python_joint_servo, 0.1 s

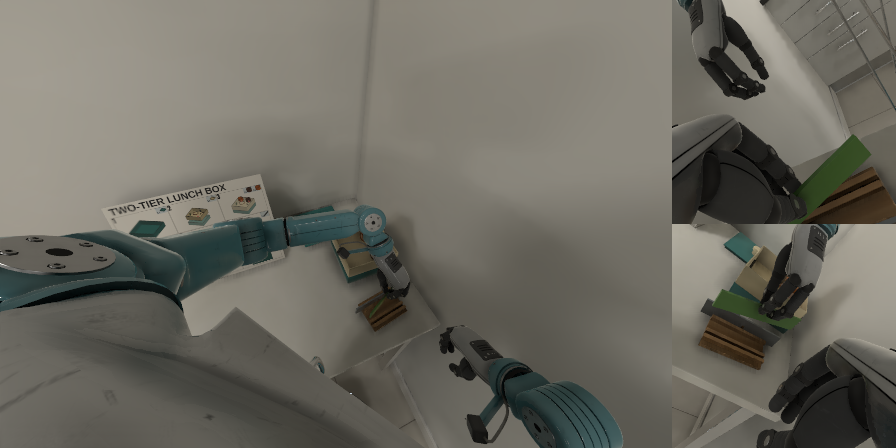R joints 3 29 -33 131 19 -74 9, 330 -109 895, 0 0 -100, 79 61 0, 18, tips 15 30 124, 21 63 125, 4 63 125. L joints 45 26 -58 83 82 -70 -66, 412 64 867, -1 -4 -100, 23 97 -4, 0, tips 15 -39 124, 21 -54 125, 4 -53 126. Torso joints 389. Base. Head 32 48. Camera 109 42 1443, 56 36 -75, 53 -85 0
right.servo_j([0.049, 0.504, -0.583, 2.278, 0.335, -1.294, 0.152])
right.gripper.move(0.018)
right.move_thumb(0.015, 0.030, 0.124)
right.move_index(0.021, 0.063, 0.125)
right.move_middle(0.004, 0.063, 0.125)
left.servo_j([0.781, 0.452, -1.017, 1.447, 1.427, -1.216, -1.144])
left.gripper.move(0.000)
left.move_thumb(0.015, -0.039, 0.124)
left.move_index(0.021, -0.054, 0.125)
left.move_middle(0.004, -0.053, 0.126)
torso.move(0.389)
base.move(0.000, 0.000, 0.000)
head.move(0.563, 0.841)

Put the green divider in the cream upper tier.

right.servo_j([0.049, 0.503, -0.583, 2.278, 0.335, -1.295, 0.152])
right.move_index(0.021, 0.064, 0.125)
right.move_middle(0.004, 0.064, 0.125)
left.servo_j([0.769, 0.518, -0.972, 1.536, 1.386, -1.169, -0.972])
left.move_thumb(0.016, -0.048, 0.121)
left.move_index(0.021, -0.048, 0.123)
left.move_middle(0.004, -0.049, 0.124)
head.move(0.561, 0.841)
